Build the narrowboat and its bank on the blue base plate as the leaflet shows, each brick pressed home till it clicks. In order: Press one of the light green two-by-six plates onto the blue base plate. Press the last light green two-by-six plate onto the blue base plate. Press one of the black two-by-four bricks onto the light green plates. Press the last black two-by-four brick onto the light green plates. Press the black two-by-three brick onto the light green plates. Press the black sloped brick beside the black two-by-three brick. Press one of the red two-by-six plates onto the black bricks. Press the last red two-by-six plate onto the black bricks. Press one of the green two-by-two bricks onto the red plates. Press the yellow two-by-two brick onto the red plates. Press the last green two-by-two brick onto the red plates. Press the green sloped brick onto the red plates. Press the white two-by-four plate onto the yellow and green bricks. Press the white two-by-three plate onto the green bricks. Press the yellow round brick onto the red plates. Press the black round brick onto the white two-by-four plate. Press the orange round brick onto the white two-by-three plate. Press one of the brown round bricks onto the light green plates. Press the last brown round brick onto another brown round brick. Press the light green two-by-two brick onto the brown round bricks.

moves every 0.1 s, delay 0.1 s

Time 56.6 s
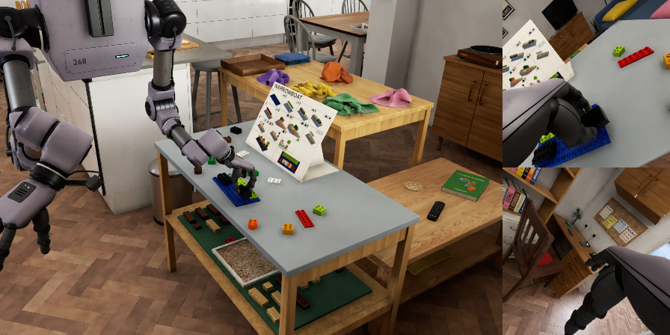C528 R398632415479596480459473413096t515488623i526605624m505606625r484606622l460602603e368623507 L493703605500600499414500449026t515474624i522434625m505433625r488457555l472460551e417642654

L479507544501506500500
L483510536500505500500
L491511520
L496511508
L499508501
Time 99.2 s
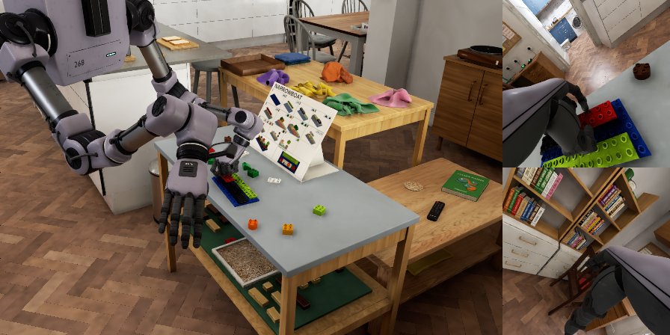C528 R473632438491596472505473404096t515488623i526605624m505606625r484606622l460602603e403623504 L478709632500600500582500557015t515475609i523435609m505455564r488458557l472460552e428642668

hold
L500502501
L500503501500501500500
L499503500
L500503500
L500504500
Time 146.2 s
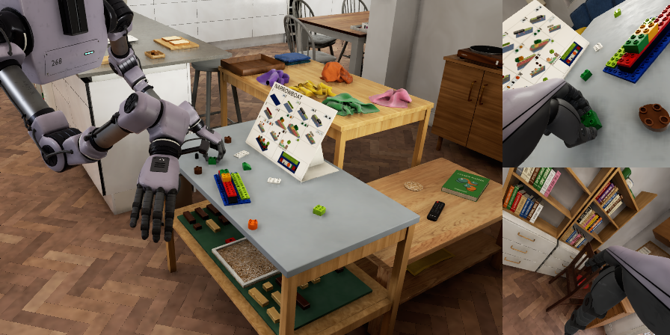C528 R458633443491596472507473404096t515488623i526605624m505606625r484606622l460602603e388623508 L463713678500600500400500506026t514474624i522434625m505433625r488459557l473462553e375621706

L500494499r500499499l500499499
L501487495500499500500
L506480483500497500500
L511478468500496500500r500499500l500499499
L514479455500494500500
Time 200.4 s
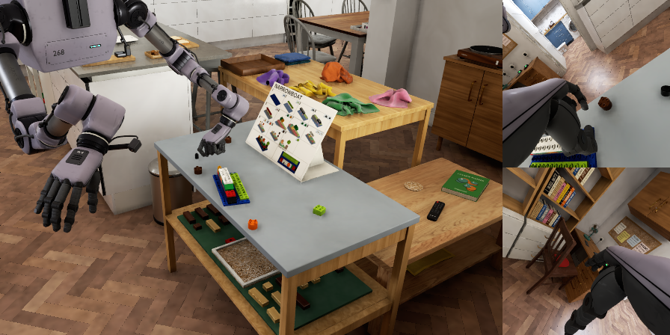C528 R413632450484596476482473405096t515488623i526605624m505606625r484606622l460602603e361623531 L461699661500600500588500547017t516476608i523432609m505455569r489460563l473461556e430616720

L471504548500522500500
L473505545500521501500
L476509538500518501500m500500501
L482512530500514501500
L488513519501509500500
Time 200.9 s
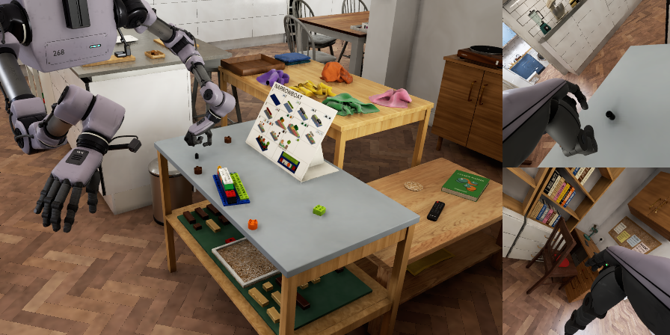C528 R413632450484596476482473405096t515488623i526605624m505606625r484606622l460602603e361623531 L447703685500600499599500511017t516476608i523431609m505456574r489460566l473462559e427606730

L495511508501504500500
L498506502
hold
hold
hold
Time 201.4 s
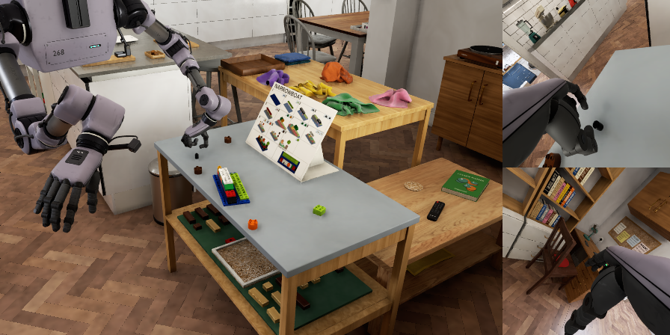C528 R413632450484596475482473405096t515488623i526605624m505606625r484606622l460602603e361623531 L444706688500600500600500505018t516476608i523431609m505456574r489460566l473462559e423609729

L501508499t500498500i500501500
L501516499t500495500i500504500
L500519499i500504500
L500518500i500504500
L500513500i500504500
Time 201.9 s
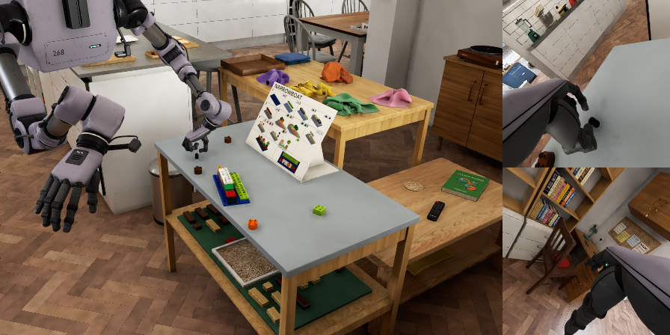C528 R413632449484596475482473405096t515488623i526605624m505606625r484606622l460602603e361623531 L445713688500600500600501505011t516472608i523435609m505456574r489460566l473462559e418619724

L500508499t500499500i500504500
L500504500t500498500i500504500
Lt500497500i500504500
Lt500496500i500504500
Lt500496500i500505500
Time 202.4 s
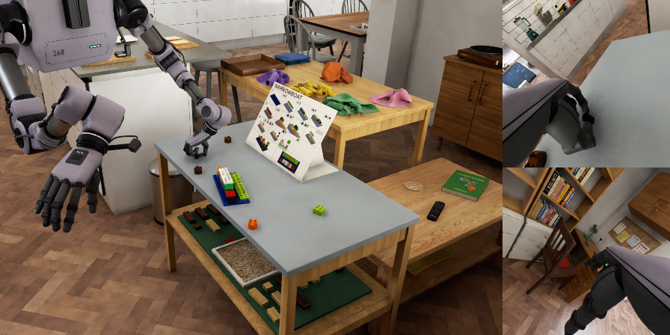C528 R413633450484596475482473405096t515488623i526605624m505606625r484606622l460602603e361623531 L445716688500600500600500505006t516469609i522441609m505456574r489460566l473462559e416621722

Lt500499499i500501499
Lt501496497i500504497m500500498r500500498l500500499
Lt501492496i499508495m500500497r500500497l500500497
Lt501491496m500500497r500500497
Lt501490497i499509496m500500497r500500497l500500498
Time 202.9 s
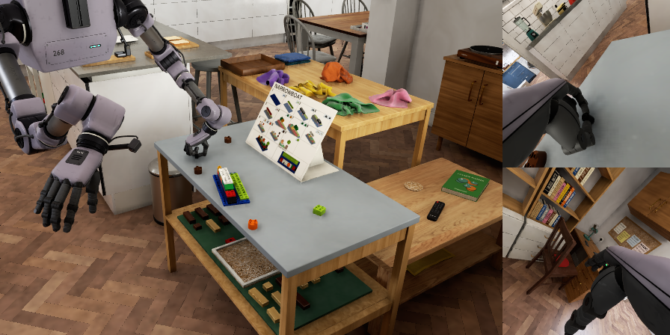C528 R413632450484596475482473405096t515488623i526605624m505606625r484606622l460602603e361623531 L445716688500600500600500505003t515468608i522443609m505456572r489460563l473462557e416621722

Lm500500497r500500497l500500498
Lm500500497r500500497l500500498
Li499510495m500500497r500499497l500500498
hold
Lt503491496m500500497r500499497l500499498
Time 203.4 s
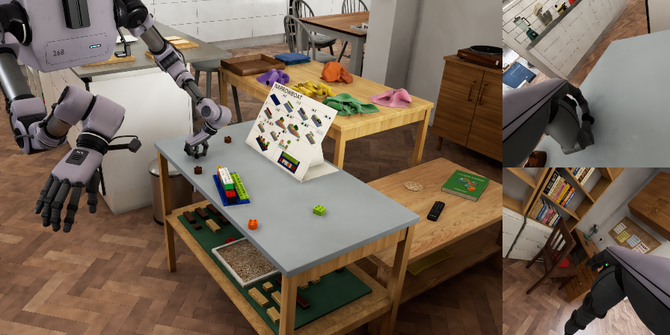C528 R413632450484596475482473405096t515488623i526605624m505606625r484606622l460602603e361623531 L445716688500600500600500505003t514467608i522443610m505456567r488459559l473462554e416621722

L500499500
L501493499500499503500m500500497r500499498l500499498
L503487496500498505500
L509481485500495504500
L515479474500491502500i499510494m500499499r500499500l500499499
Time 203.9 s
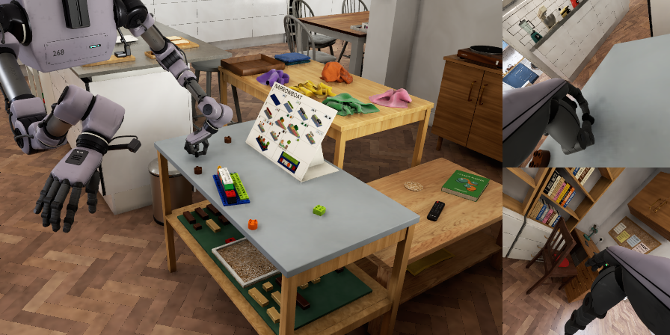C528 R413633450484596475482473405096t515488623i526605624m505606625r484606622l460602603e361623531 L445712687495600500600505508003t515467608i522443610m505456563r488458556l472461551e421619723

L521481463499486501500
L524483456499484500500
L525485453500483500500
L525487452500482500500
L525487452500482500500
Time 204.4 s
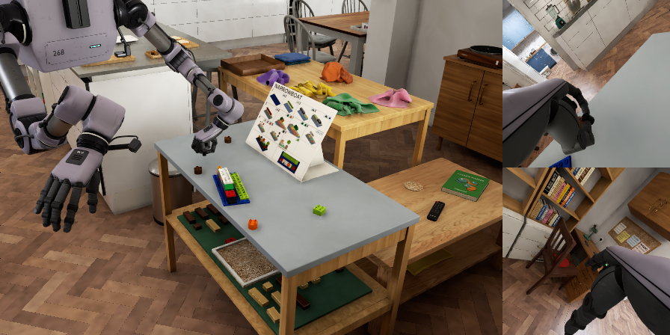C528 R413632450484596475482473405096t515488623i526605624m505606625r484606622l460602603e361623531 L458702664495600498594505535003t515467608i522443610m505455563r488457556l472460551e429623715

L525487453499483500500
L526488452499482500500
L524491455500483500500
L521496461500486499500
L516502469500489499500
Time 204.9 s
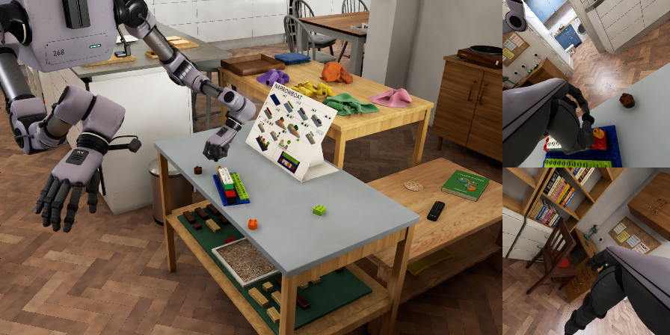C528 R413632450484596475482473405096t515488623i526605624m505606625r484606622l460602603e361623531 L472696639495600497577506563003t515467608i522443610m505455563r488457556l472460551e433632699

L509507483500493500500
L504509493
L501507499
L500503500
hold
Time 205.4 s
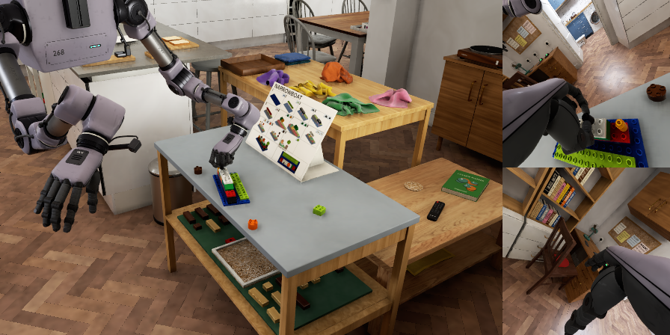C528 R413632450484596475482473405096t515488623i526605624m505606625r484606622l460602603e361623531 L475700632495600496572506569003t515467608i522443610m505455563r488457556l472460551e433636692

L500501500
hold
hold
hold
L500501500
L500502500
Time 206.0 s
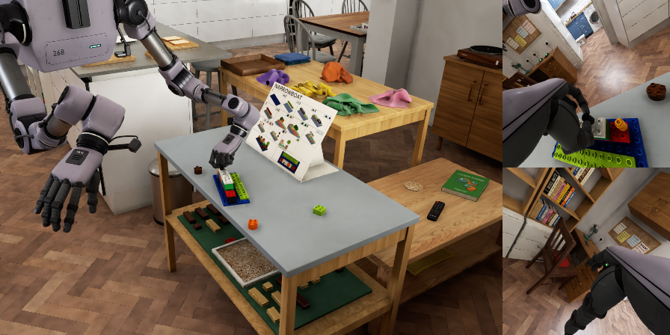C528 R413632450484596475482473405096t515488623i526605624m505606625r484606622l460602603e361623531 L475700632496600496572506569003t515467608i522443610m505455563r488457556l472460551e433636692

L500503500
L500503500500500499500
L500503500
L500504500
hold
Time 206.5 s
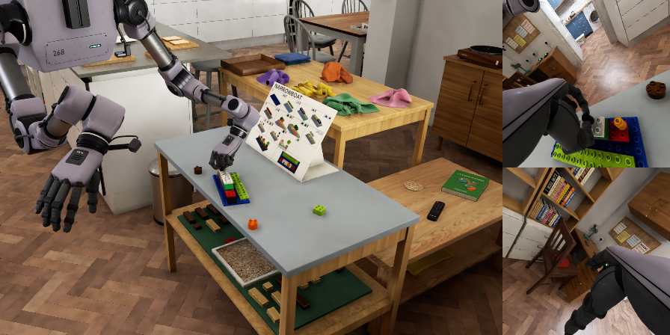C528 R413632450484596475482473405096t515488623i526605624m505606625r484606622l460602603e361623531 L475701632496600496572505569004t515468608i522443609m505455563r488457556l472460551e432636692

L499503500
hold
hold
L500499500
L500496500
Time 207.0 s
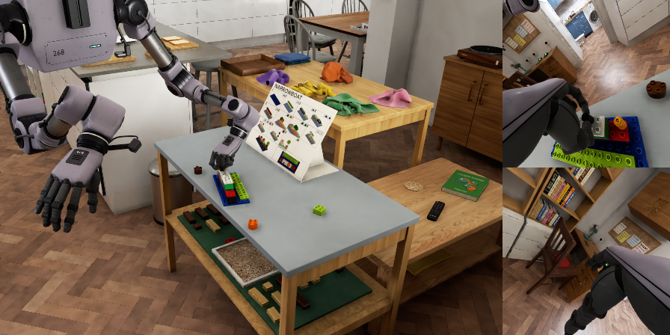C528 R413633450484596475482473405096t515488623i526605624m505606625r484606622l460602603e361623531 L475701632497600496572505569004t515468608i522443609m505455563r488457556l472460551e432636692

L500496500
L500498500
L499500500
L499502500
L500502500
